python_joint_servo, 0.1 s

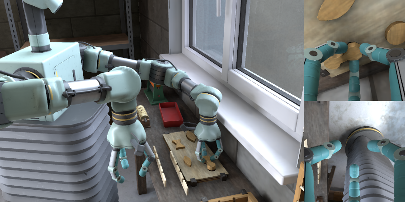R joints 130 60 -126 120 -103 97 19, 404 -318 1001, 0 0 -100, -100 -7 0, 49, tips 0 -33 147, 28 16 147, -28 16 147. L joints 79 8 -88 59 -132 102 133, 601 37 820, 0 0 -100, -40 92 0, 23, tips 0 18 146, 18 -10 146, -17 -10 146. Torso joints 334. Base. Camera 596 -927 1472, -18 90 -40, 98 18 -4
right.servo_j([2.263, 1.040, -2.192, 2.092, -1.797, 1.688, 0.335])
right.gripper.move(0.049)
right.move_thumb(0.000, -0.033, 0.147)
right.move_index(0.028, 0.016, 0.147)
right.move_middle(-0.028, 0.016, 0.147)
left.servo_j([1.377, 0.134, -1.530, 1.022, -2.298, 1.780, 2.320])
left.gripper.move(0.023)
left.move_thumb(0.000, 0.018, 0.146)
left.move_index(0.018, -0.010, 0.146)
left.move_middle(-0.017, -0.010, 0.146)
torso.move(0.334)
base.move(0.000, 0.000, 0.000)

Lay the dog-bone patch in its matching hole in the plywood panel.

right.move_thumb(0.000, -0.032, 0.147)
left.servo_j([1.366, 0.131, -1.531, 1.013, -2.302, 1.767, 2.320])
left.gripper.move(0.008)
left.move_thumb(0.000, 0.005, 0.140)
left.move_index(0.001, -0.001, 0.137)
left.move_middle(0.001, 0.000, 0.137)
